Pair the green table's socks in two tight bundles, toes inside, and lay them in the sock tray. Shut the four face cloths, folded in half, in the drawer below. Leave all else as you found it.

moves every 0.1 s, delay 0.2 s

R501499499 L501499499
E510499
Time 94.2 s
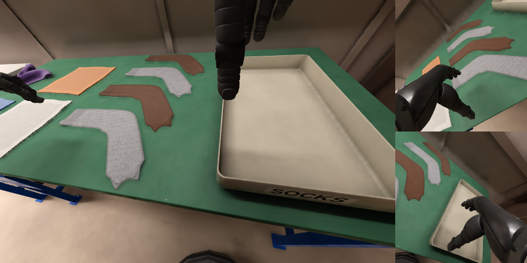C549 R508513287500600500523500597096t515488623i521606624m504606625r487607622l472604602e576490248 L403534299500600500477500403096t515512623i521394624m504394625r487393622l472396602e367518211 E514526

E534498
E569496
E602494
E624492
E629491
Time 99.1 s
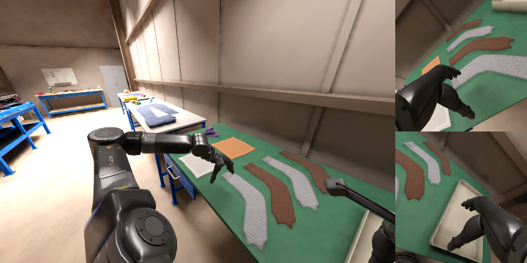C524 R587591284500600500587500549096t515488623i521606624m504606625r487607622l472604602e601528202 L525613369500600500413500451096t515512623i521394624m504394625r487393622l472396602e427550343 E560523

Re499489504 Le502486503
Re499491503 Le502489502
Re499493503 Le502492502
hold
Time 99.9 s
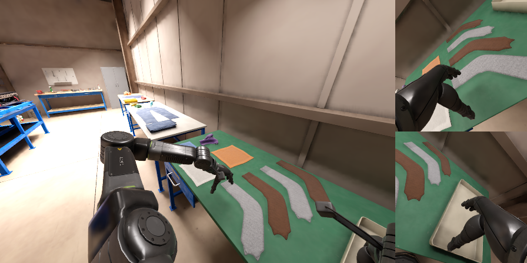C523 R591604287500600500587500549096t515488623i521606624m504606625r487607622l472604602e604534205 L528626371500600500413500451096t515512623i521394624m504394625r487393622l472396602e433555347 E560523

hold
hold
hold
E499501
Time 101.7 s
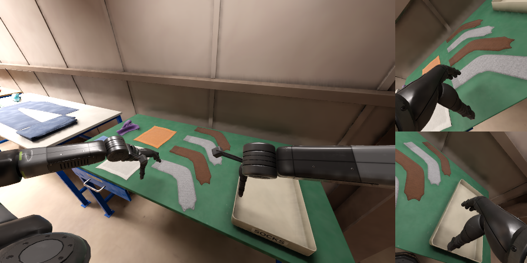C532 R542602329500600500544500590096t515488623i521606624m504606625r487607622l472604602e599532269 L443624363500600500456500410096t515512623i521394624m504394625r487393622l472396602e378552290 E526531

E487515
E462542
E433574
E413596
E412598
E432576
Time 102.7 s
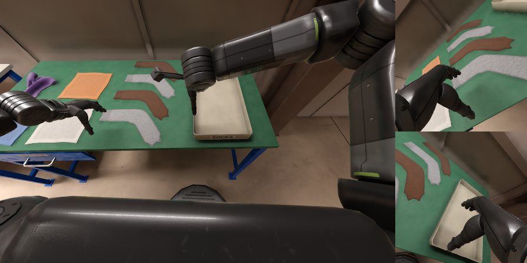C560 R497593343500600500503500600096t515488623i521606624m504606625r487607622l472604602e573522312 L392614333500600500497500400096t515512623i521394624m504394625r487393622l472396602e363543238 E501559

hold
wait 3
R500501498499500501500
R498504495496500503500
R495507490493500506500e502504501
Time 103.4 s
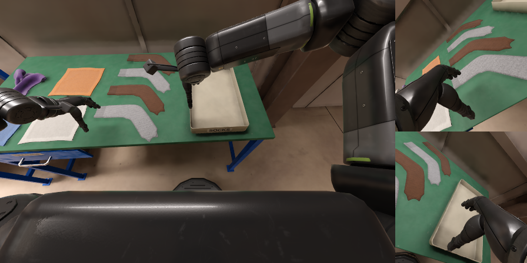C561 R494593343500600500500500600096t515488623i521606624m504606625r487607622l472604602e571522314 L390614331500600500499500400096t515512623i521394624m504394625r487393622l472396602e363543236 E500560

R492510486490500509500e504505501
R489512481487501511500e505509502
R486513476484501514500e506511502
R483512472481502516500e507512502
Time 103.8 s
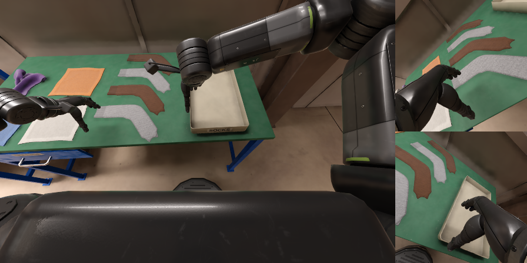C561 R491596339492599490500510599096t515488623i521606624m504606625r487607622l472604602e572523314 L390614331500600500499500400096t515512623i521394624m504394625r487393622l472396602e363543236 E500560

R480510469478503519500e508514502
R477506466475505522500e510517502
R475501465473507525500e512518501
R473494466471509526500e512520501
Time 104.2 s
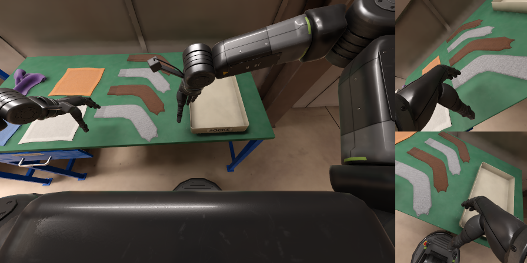C561 R483601327470589466498535594096t515488623i521606624m504606625r487607622l472604602e575528315 L390614331500600500499500400096t515512623i521394624m504394625r487393622l472396602e363543236 E500560

R472486469469512528500e514521500
R472477474467515530500e515521500
R474471482465518532500e517524498
R478465492464521533500e516526497
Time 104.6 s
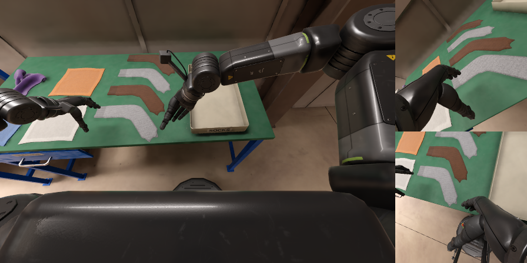C561 R471596314438555444491566575096t515488623i521606624m504606625r487607622l472604602e579535315 L390614331500600500499500400096t515512623i521394624m504394625r487393622l472396602e363543236 E500560

R483461506463525533500e516526496
R491461520461528532500e519528494
R499463535460532532500e518528493
R510469548460535531500e517528492
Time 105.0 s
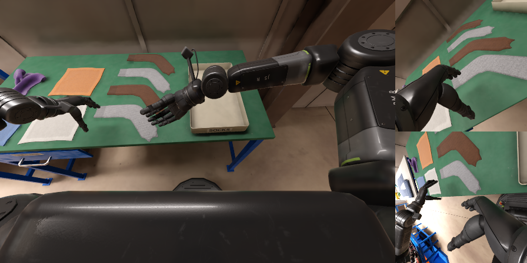C561 R461581313411497454475587542096t515488623i521606624m504606625r487607622l472604602e586544314 L390614331500600500499500400096t515512623i521394624m504394625r487393622l472396602e363543236 E500560

R523481558461538529500
R536494566460541527500
R549508569460543525500e518527487
R561523569458545523500e519528485
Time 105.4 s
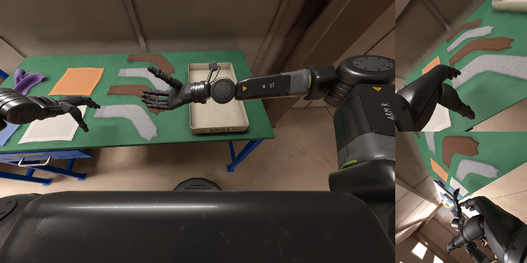C561 R466569334414450512452587513096t515488623i521606624m504606625r487607622l472604602e593554311 L390614331500600500499500400096t515512623i521394624m504394625r487393622l472396602e363543236 E500560

R571533565456547523500
R573536556453546526500
R566530543453541530500
R556522532454536535500e506517491
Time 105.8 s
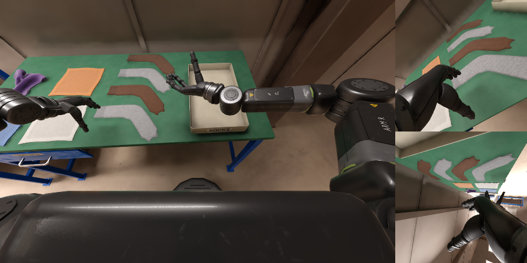C561 R491578362459456580431572504096t515488623i521606624m504606625r487607622l472604602e600564306 L390614331500600500499500400096t515512623i521394624m504394625r487393622l472396602e363543236 E500560

R546516522456533538500e505515492
R540514513458531539500e504515492
R537514505461530538500e505512492
R536515499463530536500e506512491
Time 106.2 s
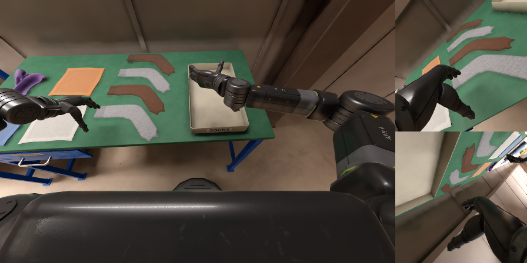C561 R514589375512507599407536509096t515488623i521606624m504606625r487607622l472604602e603570302 L390614331500600500499500400096t515512623i521394624m504394625r487393622l472396602e363543236 E500560

R534515493464529533500e507511490
R530513488466527531500e507510489
R526512484468526529500e508509489
R522509482471524526500e507508490
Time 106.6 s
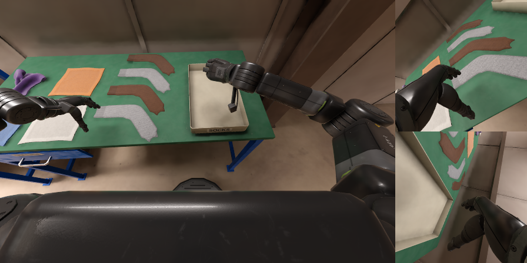C561 R527597373530562572407502537096t515488623i521606624m504606625r487607622l472604602e605575298 L390614331500600500499500400096t515512623i521394624m504394625r487393622l472396602e363543236 E500560

R519505481473522523500e506508491
R515502480475519520500e506507492
R513501481478516517500e505505493
R511499483481514514500e505504493
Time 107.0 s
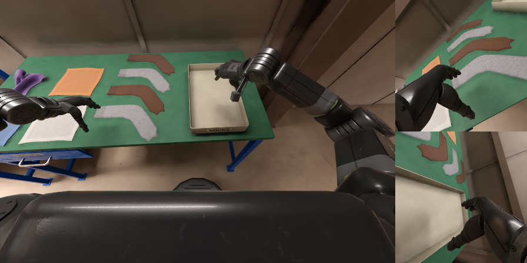C561 R535602364520592534424492565096t515488623i521606624m504606625r487607622l472604602e608578294 L389614331500600500499500400096t515512623i521394624m504394625r487393622l472396602e363543236 E500560

R508498485484511512500e504503494
R506497488487509510500e503503495
R505498490490507507500
R504498494493505505500
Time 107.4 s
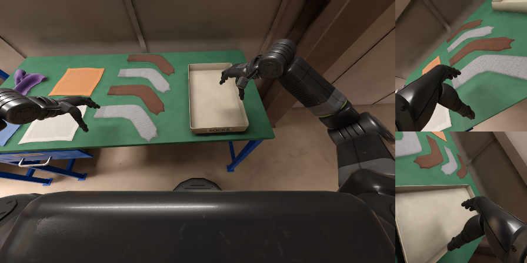C561 R537602357506599509438497579096t515488623i521606624m504606625r487607622l472604602e610580291 L389614331500600500499500400096t515512623i521394624m504394625r487393622l472396602e363543236 E500560

R503498496
hold
R501499500500500500500
hold
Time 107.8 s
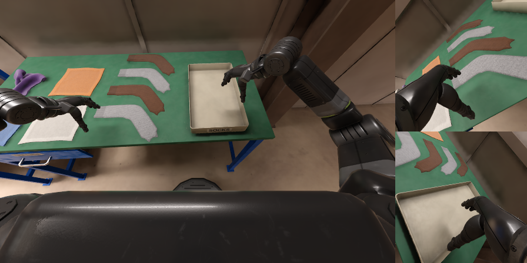C561 R538601354500600500443500582096t515488623i521606624m504606625r487607622l472604602e611580290 L389614331500600500499500400096t515512623i521394624m504394625r487393622l472396602e363543236 E500560

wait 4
R502499499
hold
hold
R501499500
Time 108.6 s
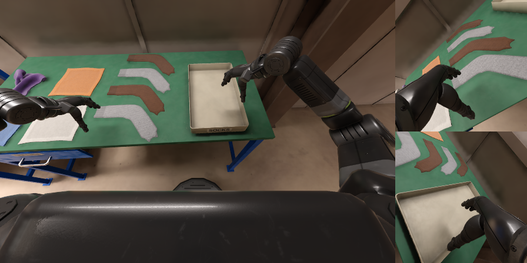C561 R538601354500600500443500582096t515488623i521606624m504606625r487607622l472604602e611580290 L389614331500600500499500400096t515512623i521394624m504394625r487393622l472396602e363543236 E500560

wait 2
B502503499
B505509498
B510517496
B516525494
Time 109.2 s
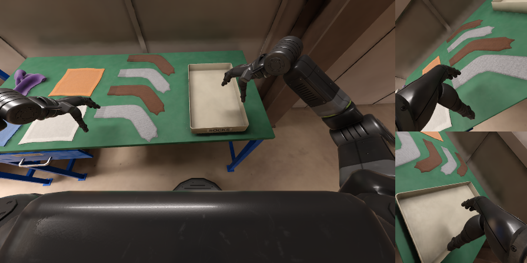C561 R538601354500600500443500582096t515488623i521606624m504606625r487607622l472604602e611580290 L389614331500600500499500400096t515512623i521394624m504394625r487393622l472396602e363543236 E500560

B521533492
B525540490
B529547488
B532552487
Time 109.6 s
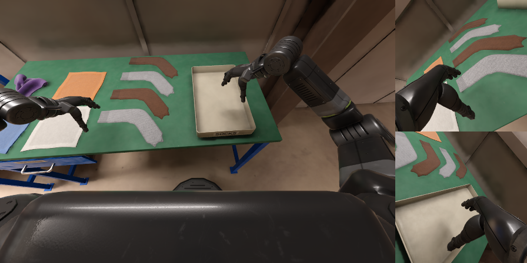C561 R538601355500600500443500582096t515488623i521606624m504606625r487607622l472604602e612580290 L389614331500600500500500400096t515512623i521394624m504394625r487393622l472396602e364543235 E500560

B535556487
B537559486
R500500501 B538561485
B539562484
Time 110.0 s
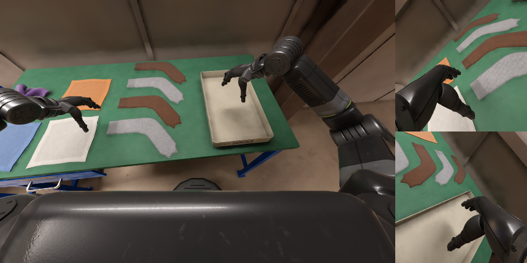C561 R538601354500600500443500582096t515488623i521606624m504606625r487607622l472604602e613580289 L389614331500600500499500400096t515512623i521394624m504394625r487393622l472396602e366543234 E500560

B539562485
B538560485
B536557486
B534554487
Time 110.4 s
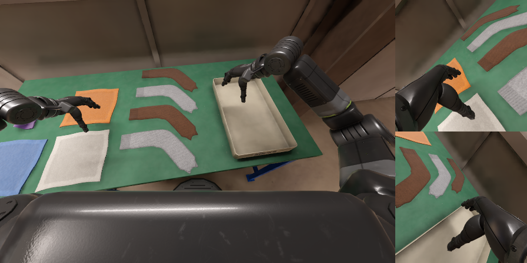C561 R539601354500600500443500582096t515488623i521606624m504606625r487607622l472604602e614580289 L389614331500600500499500400096t515512623i521394624m504394625r487393622l472396602e366543233 E500560

B531549488
B527544489
B523537491
B518530493
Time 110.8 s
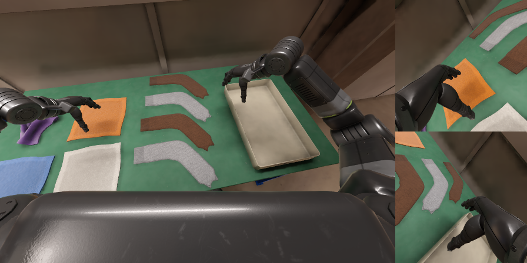C561 R539601354500600500443500582096t515488623i521606624m504606625r487607622l472604602e614580289 L390614331500600500499500400096t515512623i521394624m504394625r487393622l472396602e366543234 E500560

B513521495
B508513496
hold
hold
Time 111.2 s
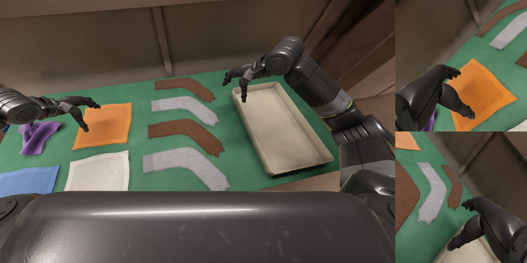C561 R539601354500600500443500582096t515488623i521606624m504606625r487607622l472604602e613580289 L390614330500600500499500400096t515512623i521394624m504394625r487393622l472396602e365543235 E500560

hold
hold
hold
hold
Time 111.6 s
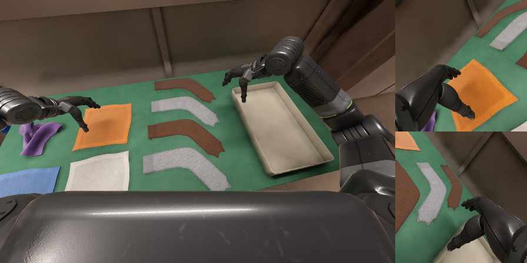C561 R539601354500600500443500582096t515488623i521606624m504606625r487607622l472604602e611580290 L389614331500600500499500400096t515512623i521394624m504394625r487393622l472396602e362543236 E500560

hold
hold
R501499500 L502498501m500501500r500501500
R499500503t500506501i500494501m500494500r500494500l500496502 L506499508t500494501i500506501m500506500r500506500l500504502
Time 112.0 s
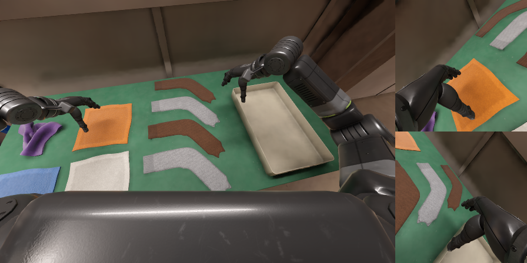C561 R538601354500600500443500582096t515488623i521606624m504606625r487607622l472604602e611580290 L389614331500600500499500400096t515512623i521394624m504394625r487393622l472396602e363543236 E500560

R496501507500499500500t500511501i500489501m500488500r500488500l500491504 L512499517500499500500t500489501i500511501m500512500r500512500l500509504
R493503513500498500500t500511501i500488501m500488500r500488500 L520500528t500488501i500512501m500512500r500512500
R490505517500498500500t500512500i500488500m500488500r500488500l500496502 L525500537500498500500t500487500i500512500m500512500r500512500l500504502
R489507519500498500500t500512500i500489500m500488500r500488500l501494503 L528501542t500488500i500511500m500512500r500512500l501506503
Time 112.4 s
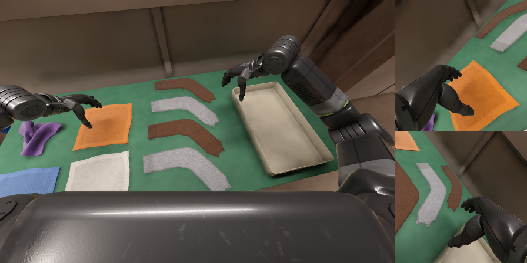C561 R537601356500600500442500582085t515496624i521596626m504597625r488597622l472598605e610580291 L392614335500600500500500400085t515503624i521404626m504403625r487403622l472402605e363545239 E500560

R489508519500498500500i500497500m500498500r500495500l501493503 L528501543500498501500i500504500m500502500r500506500l501507503
R489508518500498500500t500501500i500500499m500499500l500491502 L528501542500498501500t500499500m500501500r500501500l500509502
R489509517500498501500t500502500i500499500m500499500r500498500 L528501541t500497500i500502500m500501500r500502500
R489511517501498501500t500514499i500492500m500494499 L528501540501498500500t501485499i500509500m500506500r500502500l500502500
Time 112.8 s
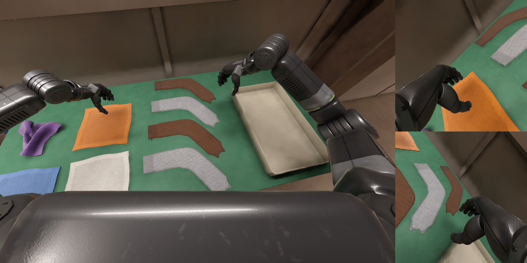C561 R533604363500600500440501580063t515509624i521586626m504588625r488586622l473590609e605581295 L402615350500600499502499400062t515491624i521414626m504413625r488414622l473410609e365558254 E500560

R490512517501498500500t500501500i500497500m500498500r500498500 L527501540501498500500t500499500i500501500m500502500
R490512516501498500500t500503500i500497500m500498500r500499500 L527502539501498500500i500499500m500501500e524516542
R490512516500497500500t500494500i500502500 L526503540501498501500e526512541
R490514515 L526504539501498501500
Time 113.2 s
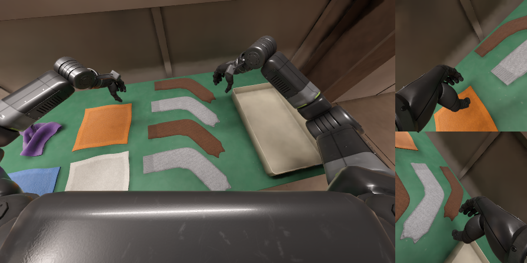C561 R528609370500600500438500578054t515514624i521582625m504584625r488584622l472586609e599583299 L412616366500600499505499400053t516485624i521418626m504416625r488416622l472414609e372568271 E500560

R490514515501498500500 L526504539
R490515515501498500500 L526505538500498500500
R491515515501497500500 L525505538501498500500
R491517515 L524509537501497500500
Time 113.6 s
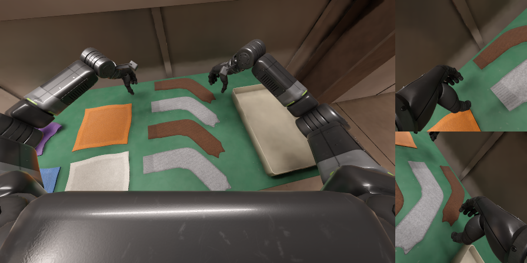C561 R524614376500600500436500576058t515511624i521583625m504583625r488584622l472586609e593584302 L422618381500600500507500400058t515490624i521416626m504416625r488416622l473414609e383573286 E500560

R490519515500498500500 L524512538501497500500
R491522514500498500500 L524517537501497500500
R491523514501497500500 L523520537501497501500
R491525514501497501500 L522523536
